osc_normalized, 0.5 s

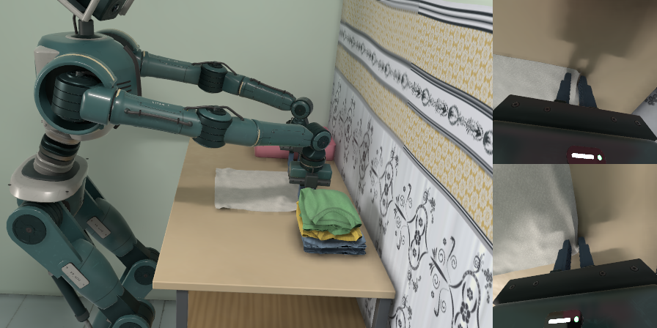R 623 -69 14, -2 13 -99, 100 -5 -3, 15. L 627 173 13, -3 -3 -100, 100 -5 -3, 16. Base. Camera 340 -1385 646, 8 93 -37, 100 -6 6

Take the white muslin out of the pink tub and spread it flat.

[-0.023, 0.003, 0.004, 0.000, 0.000, 0.000, 0.90, -0.025, -0.001, 0.002, -0.006, 0.006, 0.000, 0.90, 0.000, 0.000, 0.000]
